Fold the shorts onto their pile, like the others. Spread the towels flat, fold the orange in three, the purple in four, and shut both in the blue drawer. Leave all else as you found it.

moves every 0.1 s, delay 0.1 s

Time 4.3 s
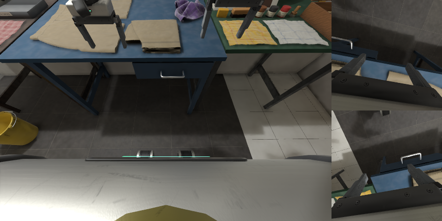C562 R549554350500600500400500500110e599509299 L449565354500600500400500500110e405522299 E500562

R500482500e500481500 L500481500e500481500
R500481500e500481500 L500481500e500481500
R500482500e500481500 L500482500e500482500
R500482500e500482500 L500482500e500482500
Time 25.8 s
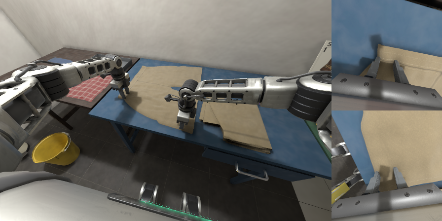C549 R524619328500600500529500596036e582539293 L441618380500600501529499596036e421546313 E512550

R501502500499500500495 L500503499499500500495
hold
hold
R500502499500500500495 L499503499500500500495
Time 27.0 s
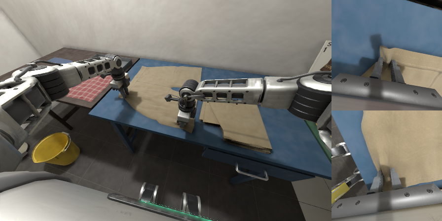C549 R524619328499600500529500596021e582539293 L441618380501600500529500596022e421546313 E512550

hold
hold
L499503499
R501502499499500500495 L499503499499500500495
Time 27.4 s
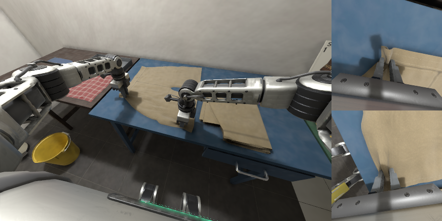C549 R524619328500600501529499596016e582539293 L441618380500600501529499596016e421546313 E512550

hold
hold
hold
R501502499499501500494 L499503500500500500494
R501502499499501500494 L499503500500500500494
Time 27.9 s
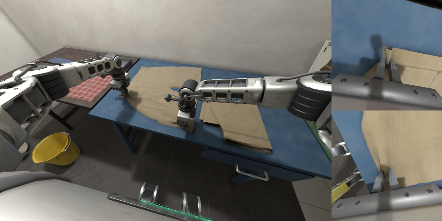C549 R524619328500600500529500596011e582539293 L441618380501600500529500596006e421546313 E512550

R500502500500500500495
R501502500500500500495
R501502499500500499495
R501502499499500499495 L499504499499500501490
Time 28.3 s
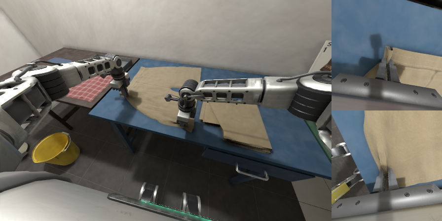C549 R524618328499600501529499596006e582539293 L441618381501600501529499596006e421546313 E512550

hold
R501504499499500500500
hold
R501504499499500500490
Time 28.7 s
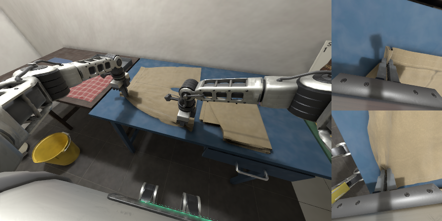C549 R524618328500600501529500596004e582539293 L441618381501600500529500596006e421546313 E512550

hold
hold
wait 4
R501500499 L498501499
R501495499 L498498498
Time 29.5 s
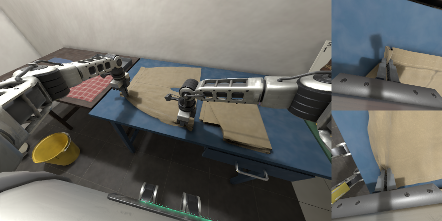C549 R524618328499600500529500596004e582539293 L441618380500600500529500596006e421546313 E512550

R501488499 L498494498
R500482499 L498489498
R500477499 L499486498
R501475499e503483500 L498484498
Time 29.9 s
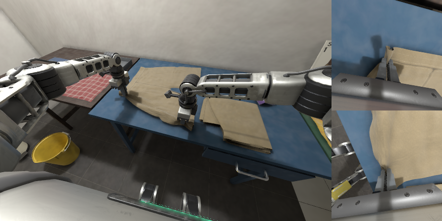C550 R524611328500600500529500596004e584535293 L441614379500600500529500596006e419544312 E512550

R500474499 L498483497
R500474499 L498484496
R500474498 L498485495
R500473498 L498484495
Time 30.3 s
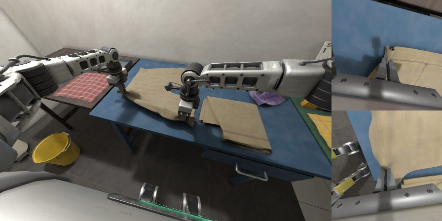C550 R524602327499600500529500596004e585531293 L440609378500600500529500596006e416542311 E512550

R499473497 L497484492
R499474495 L497484490
R498474494 L496484488
R498474493 L495485486
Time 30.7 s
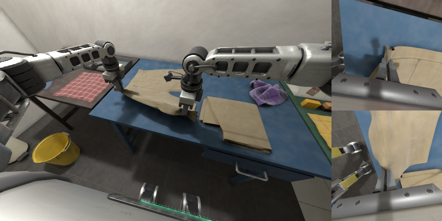C550 R523591326500600500529500596004e586525292 L439602375500600500529500596006e411539309 E512550

R498473492 L495485484
R498474491 L495485483
R497476490 L494485482
R497477490 L494486482
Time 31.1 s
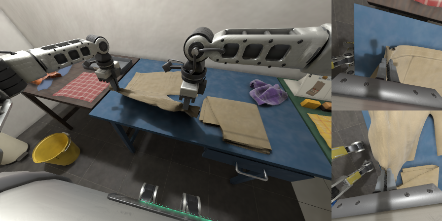C550 R522578322500600500529500596004e587517291 L437595367500600500529500596006e402536303 E512550

R497478489 L494486482
R497479489 L494486481
R497480488 L494487481
R497480487 L494487480
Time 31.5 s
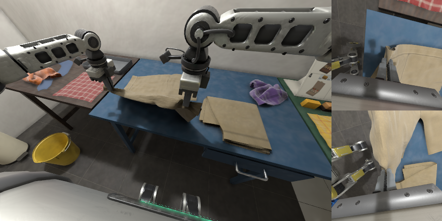C550 R520569317499600500529500596004e587513290 L434589359500600500529500596006e396534298 E512550

R496481485e499486495 L493487479
R495482484 L492487478e485492484
R495483482 L492488477
R495483482 L493488476
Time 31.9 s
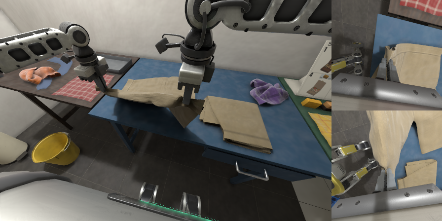C550 R518560310500600500529500596004e587506288 L431582349500600500529500596006e390530290 E512550

R495486483 L493490477
R496488485 L493491481
R497491488 L495493485
R498494491 L497495489
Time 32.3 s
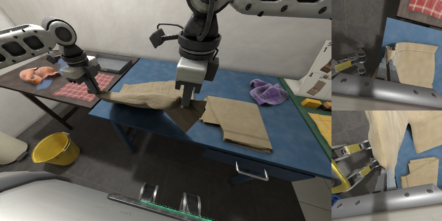C550 R517555304500600500529500596004e587503287 L429579342500600500529500596006e386530285 E512550

hold
R500499499 L499500499
hold
hold
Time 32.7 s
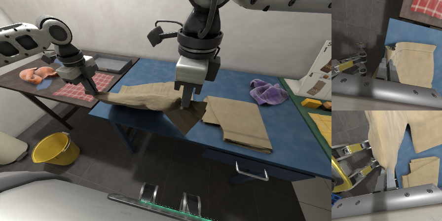C550 R516554302500600500529500596004e587502286 L428578340500600500529500596006e385529283 E512550

hold
hold
hold
hold
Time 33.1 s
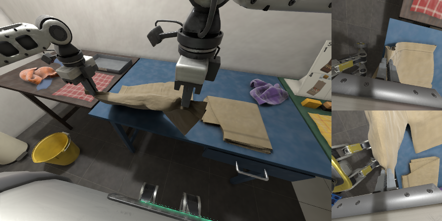C550 R516554302500600500529500596004e587502286 L428578340500600500529500596006e385529283 E512550

hold
hold
hold
hold
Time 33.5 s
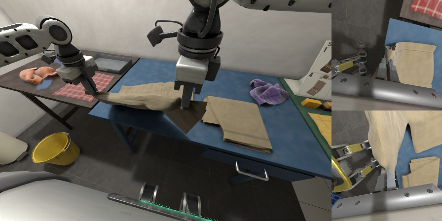C550 R516554302500600500529500596004e587502286 L428578340500600500529500596006e385529283 E512550

hold
hold
hold
hold
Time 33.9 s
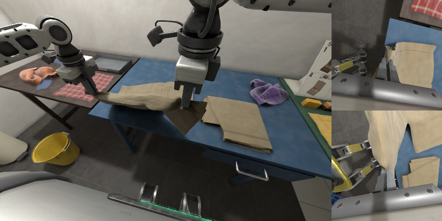C550 R516554302500600500529500596004e587502286 L428578340500600500529500596006e385529283 E512550

hold
hold
R500498499
R500496497
R501493494 L500501501
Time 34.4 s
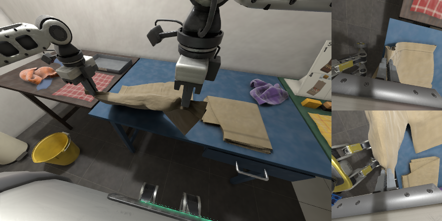C550 R516553302500600500529500596004e587502286 L428578340500600500529500596006e385529283 E512550

R502490492 L500502502
R502489490 L500503502
R502489489 L499503502
R502489489500500499500 L499502502
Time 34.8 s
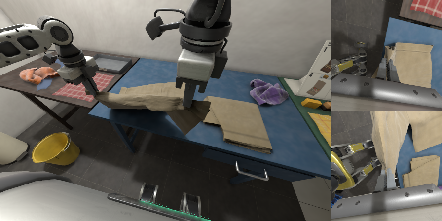C550 R516549298499600500529500596004e588500285 L429578340501600499529500596006e385530283 E512550

R502489490 L498502503
R503491492 L498502503
R503493495
R503496497
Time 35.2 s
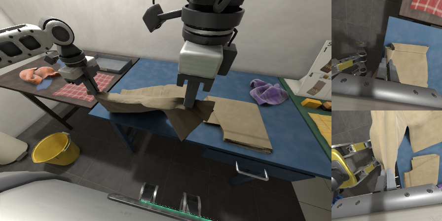C550 R516546295499600501529500596004e588498284 L430579340501600499530500596006e385530284 E512550

hold
hold
hold
hold
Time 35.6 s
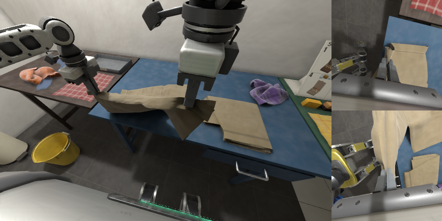C550 R516546295499600501529500596004e588497284 L430579340502600499530500596006e385530284 E512550

hold
hold
hold
hold
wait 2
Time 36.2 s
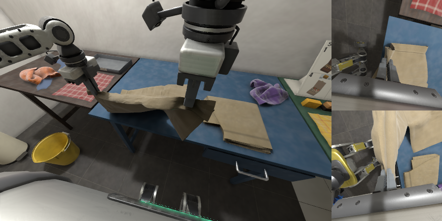C550 R516546295499600501529500596004e588497284 L430579340502600499530500596006e385530284 E512550

hold
R503501500 L497503502
R504504501 L498504503
R504507503 L499504504
R503509505 L500504504
R503512507 L502505504
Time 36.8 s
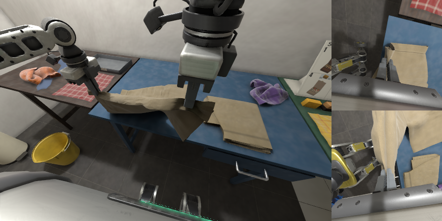C550 R517548296499600500529500596004e588499284 L430579341501600499530500596006e386530285 E512550

R503514508 L503506504
R503514509 L505506505
R502514509 L506505505
R501514508 L505504504
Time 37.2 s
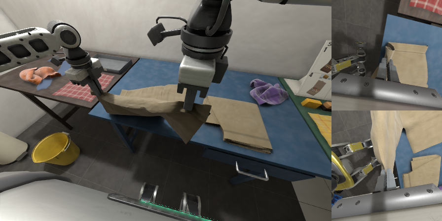C550 R517553299500600500529500596004e588502285 L432581342500600500529500596006e387530286 E512550

R501512507 L505504503
R500508505 L504503502
R500506504
L501500500
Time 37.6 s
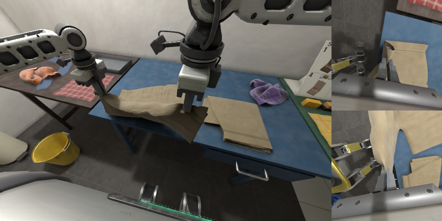C550 R518558302500600500529500596004e588505287 L434583344500600500529500596006e388531288 E512550

hold
hold
hold
hold
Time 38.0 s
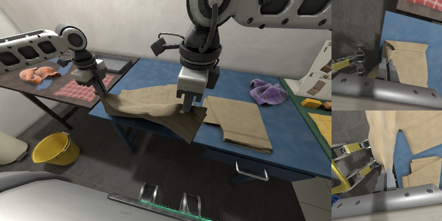C550 R518559302500600500529500596004e588505287 L434583344500600500529500596006e388531288 E512550

hold
hold
hold
hold
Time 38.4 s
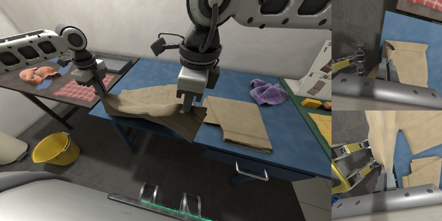C550 R518559302500600500529500596004e588505287 L434583344500600500529500596006e388531288 E512550

hold
L499500498 B502500500
L499500496 B503500500
L499500495 B505500500
L499500494 B506500500
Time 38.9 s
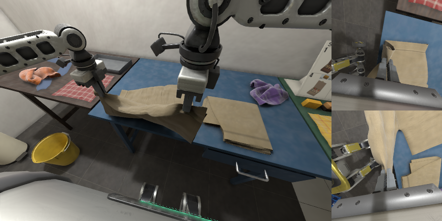C550 R518559302500600500529500596004e588505287 L434583343500600500529500596006e388531288 E512550

L498500493 B508500500
L498500491 B509500500
L498500489 B511500500
L498500488 B512500500
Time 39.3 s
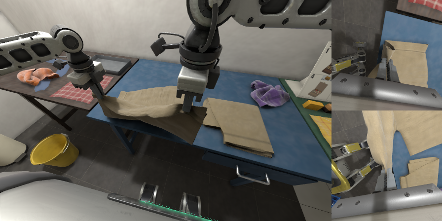C549 R518559302500600500529500596004e588505287 L433583338500600500529500596006e386531285 E512550

L497500488 B513500501
L496500487 B513500501
L497500485 B514500500
L497500484 B515500500
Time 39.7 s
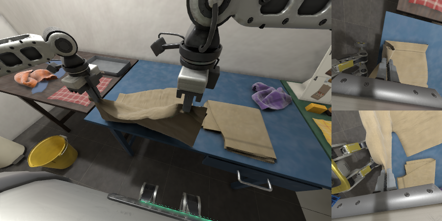C549 R518559302500600500529500596004e588505287 L432583333500600500529500596006e383530280 E512550

L497500484 B516500500
L496500484 B516500500
L496500483 B516500500
L496500483 B517500500
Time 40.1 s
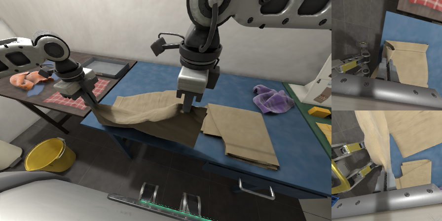C550 R518559302500600500529500596004e588505286 L431583326500600500529500596006e381530275 E512550

L497500483 B517500500
L497500484 B517500500
L496499484 B516500500
L496499484 B516500500
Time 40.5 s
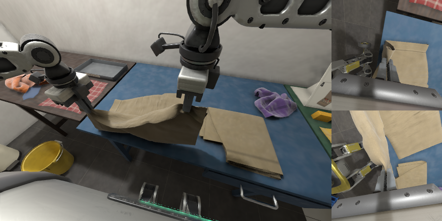C550 R518559302500600500529500596004e588505287 L429583318500600500529500596006e378529267 E512550

L496500484 B515500500
L497500485 B515500501
L497500486 B514500501
L497500487 B513500500
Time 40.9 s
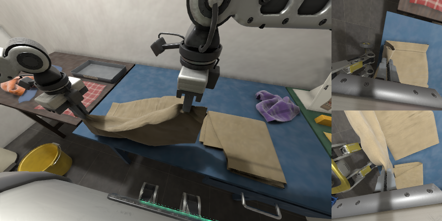C550 R518559302500600500529500596004e588505287 L428583312500600500529500596006e376529261 E512550

L497500488 B512500500
L498500489 B511500500
L498500491 B509500500
L498500492 B508500500
